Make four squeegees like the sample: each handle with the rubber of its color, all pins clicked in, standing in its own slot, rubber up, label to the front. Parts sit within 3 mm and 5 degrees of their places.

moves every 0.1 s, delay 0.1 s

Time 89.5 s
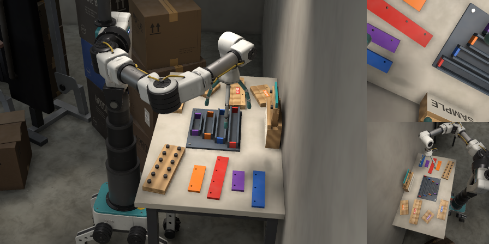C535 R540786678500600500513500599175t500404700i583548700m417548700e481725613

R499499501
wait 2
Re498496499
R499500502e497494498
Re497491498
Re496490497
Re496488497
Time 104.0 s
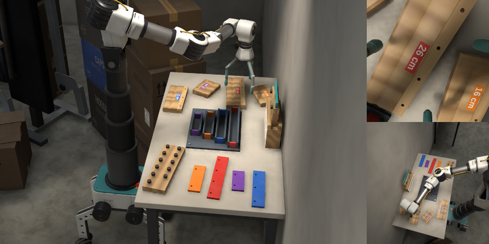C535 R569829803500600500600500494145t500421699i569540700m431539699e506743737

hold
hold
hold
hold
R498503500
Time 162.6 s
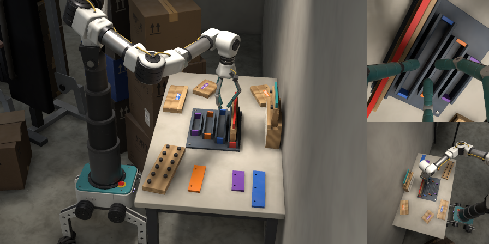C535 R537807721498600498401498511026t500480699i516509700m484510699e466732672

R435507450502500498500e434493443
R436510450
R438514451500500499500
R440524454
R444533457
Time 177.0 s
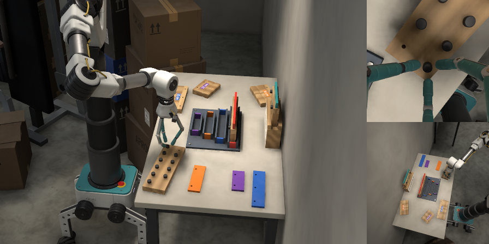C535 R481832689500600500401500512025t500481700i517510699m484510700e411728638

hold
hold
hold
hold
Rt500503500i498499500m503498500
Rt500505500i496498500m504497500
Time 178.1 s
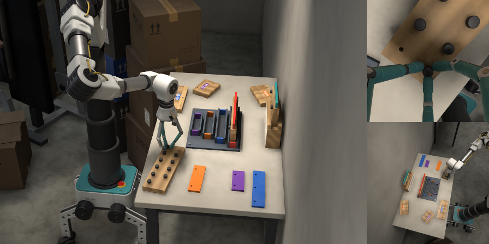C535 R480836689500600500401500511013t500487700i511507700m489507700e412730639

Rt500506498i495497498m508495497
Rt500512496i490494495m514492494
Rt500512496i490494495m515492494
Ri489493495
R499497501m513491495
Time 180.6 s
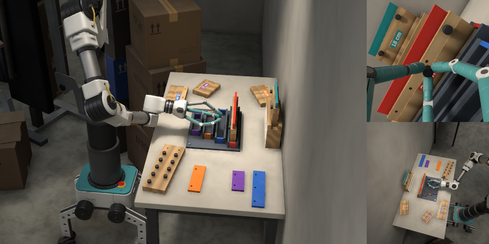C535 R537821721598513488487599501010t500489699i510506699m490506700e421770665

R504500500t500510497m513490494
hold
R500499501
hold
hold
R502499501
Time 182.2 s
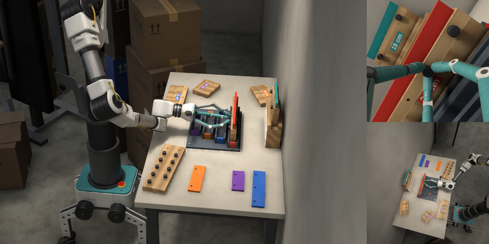C535 R545822720599510489490599501011t500488699i510506699m490506700e425771667

hold
R500498501
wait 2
Rt500508498i492494497m510493496
Rt500503499i497498499m503498499
Rt500499500i501500500m499500500
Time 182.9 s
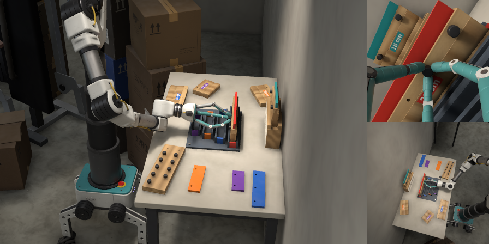C535 R546822720599510489490599501011t500488700i510506699m490506700e425771667

Rt500499500i501501500m499500500
Rt500498500i502501500m498501500
Rt500498500i502501500
Rt500495500i505502500m494503500
Rt500495500i504502500m494503499
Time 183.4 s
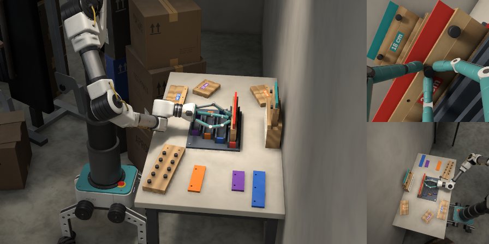C535 R546822720599510489490599501019t500484700i514508699m486508700e425771667

hold
Rm499500500
R498499501m501499500
R494499502
R489500502
R486500503
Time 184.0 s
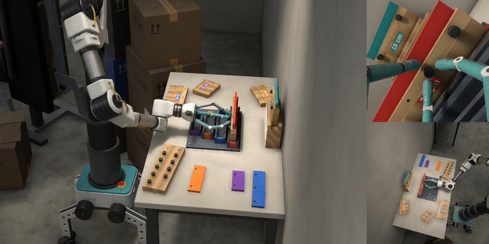C535 R545822720599510489490599501026t500481700i517510699m483510699e425771667

R485499504
R490495511
R496492516
R503492515
R506495510
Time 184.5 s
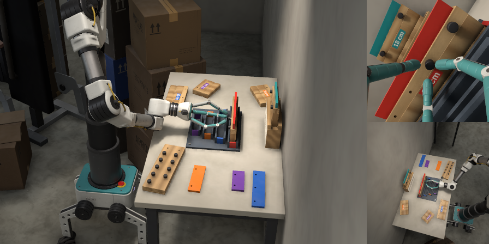C535 R541821723599510489490599501026t500481700i517510699m483510699e423772668

R509496503
R511497500
R515497500
R517497500
R515498500e510497503
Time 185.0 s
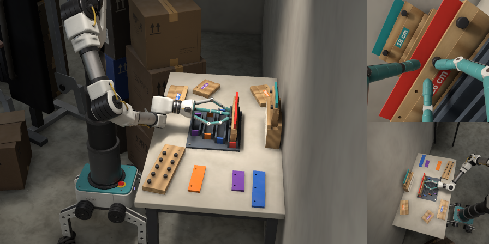C535 R546820724599510489490599501025t500481700i516509698m483510699e426772669

R515497500e510497502
R514497500i501502503e508497501
Ri502502504e506498500
Ri502503505
Ri503503506
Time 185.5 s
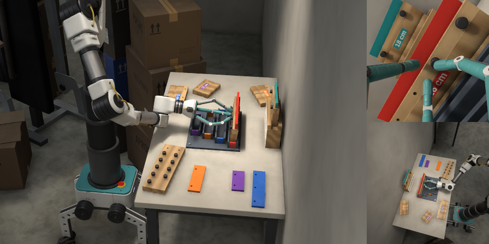C535 R547820723599511488489599501025t500481700i515508696m483510699e427772670

Ri503504506
Ri503504507
R512497501i504505507
R510497501
R506497501
R500496501501499500500i504506506
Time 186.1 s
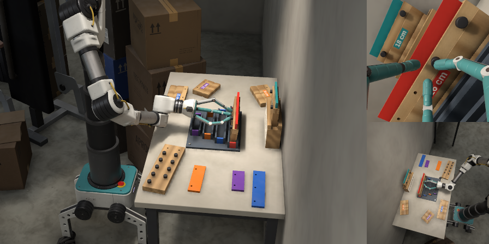C535 R546820724599511488489599501025t500481700i516508699m483510699e427772670

R491494500501499504500
R480490499502499511500
R471486494502499521500i504504502e483474468
R464483488503500531500i499498497e484462460
R464482482504500538500i498497496e491452458
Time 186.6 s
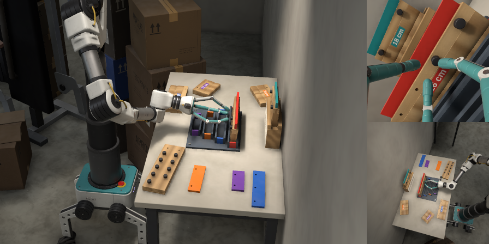C535 R542818723597522488478598503029t500481700i520514704m483510699e423769664

R468486477505499543500i498497496
R472490475505499545500i499498498
R474492474505499546500
R475494474505499546500
R476494473505500546500
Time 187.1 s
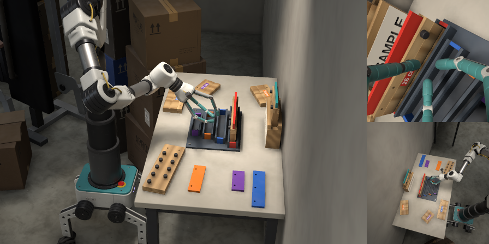C535 R528816713570571492429570509026t500481700i517510700m483510699e423748649

R475495472505500546500
R472495470505500543500
R469495466504499538500
R464498461503500528500
R459502456503500519500
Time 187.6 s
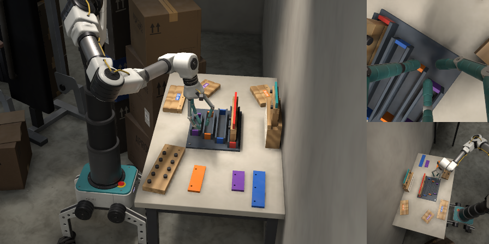C535 R515817700517598498402518511026t500481700i517510700m483510699e431733646

R454511452
R454518452
R458525457500500502500
R465526464
R475521474
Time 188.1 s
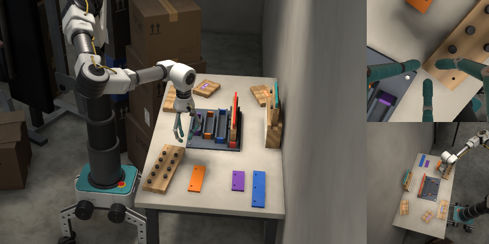C535 R495823680501600501401501511026t500481700i517510700m483510699e415726639

R483514483
R491507492
hold
hold
hold
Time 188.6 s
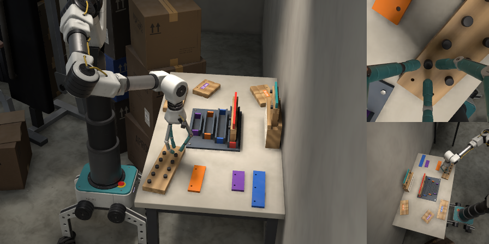C535 R489829674500600501401500511026t500481700i517510700m483510699e411725638

R499499501
R499502501
R499507501
R499513501499500501500
R499516501
R499515501
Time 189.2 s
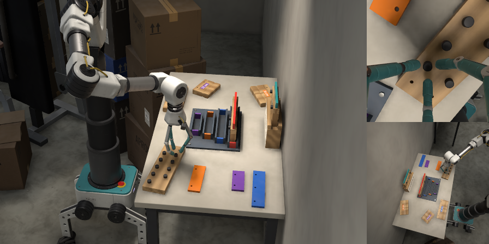C535 R489831674500600500401500511026t500481700i517510700m483510699e412726638

R499511501
R499506501
hold
hold
hold
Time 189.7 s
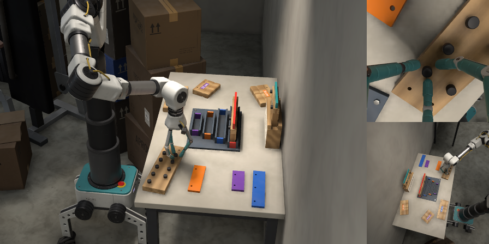C535 R489835674499600500401499511026t500481700i517510700m483510699e413728639

Rt500504500i497499500m502499500
Rt500506500i495498500m504498500
Rt500506500i495498500m504498500
Rt500506500i496497500m504498500
Rt500506500i496497500m504498500
Rt500506500i496497500m504497500
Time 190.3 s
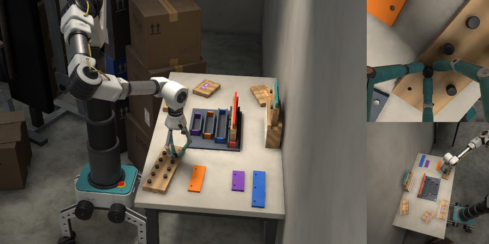C535 R489836674500600500401500511014t500488700i512507700m487508700e413728639

Rt500503499i498499499m502499499
Rt500507496i492495496m508495496
Rt500512494i485491493m515491493
Rt500515494i482489492m518489492
Rt500514495i483490493
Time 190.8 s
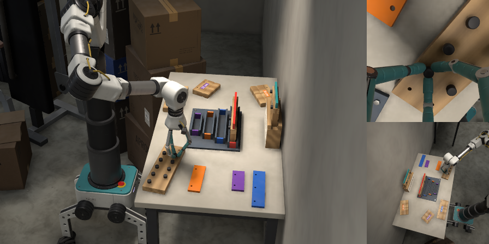C535 R489836674500600500401500511010t500490699i510506699m488507699e413728639

R499497502
R499493502
R500485503500501499500
R501478506500501497500
R505471515499500492500
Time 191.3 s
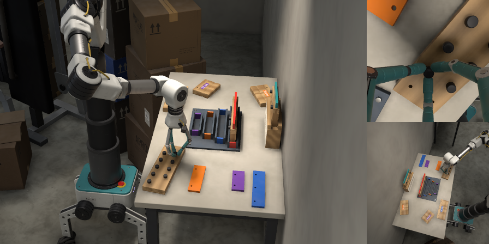C535 R489833674500600500401500512010t500490699i510506699m488507699e412727638

R509469526498500485500
R515472540497500477500
R519476553497500470500
R523481562496499465500t500512496i482492493
R527484568496499462500
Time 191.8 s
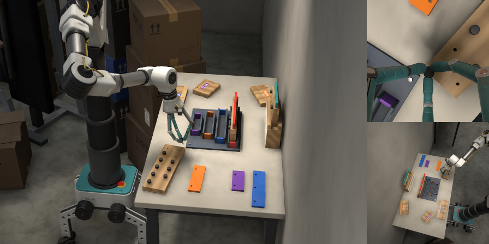C535 R498822689532595494406532511010t500491699i510505699m488507699e408728638

R530489571497499460500e509546516
R533492571497499459500
R536498570497499459500
R539503569497499459500
R541507566496500459500
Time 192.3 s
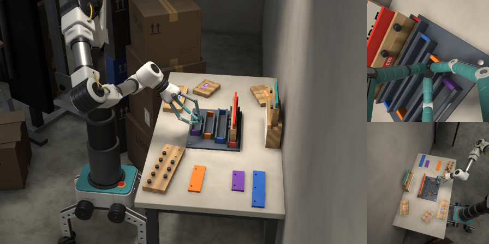C535 R516818716576564490437577507010t500491699i510506699m488507699e415752649

R541509563496499460500e522566557
R540510554496499464500e523554555
R539511544497499469500e523540550
R535510529497499476500
R530509517498499482500
